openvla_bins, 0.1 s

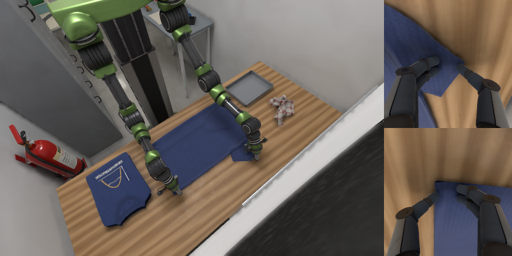R -97 341 1006, 8 52 85, -72 -56 41, 34, tips 0 -26 145, 12 25 147, -12 25 147. L 351 160 1072, 8 52 85, 41 76 -50, 34, tips 0 26 145, 12 -25 147, -12 -25 147. Base. Camera 1049, -8 -52 -85

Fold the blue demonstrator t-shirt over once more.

128 128 128 128 128 128 67 128 128 128 128 128 128 128 128 128 128 128 128 128 128 128 68 128 128 128 128 128 128 128 128 128 128 128 128
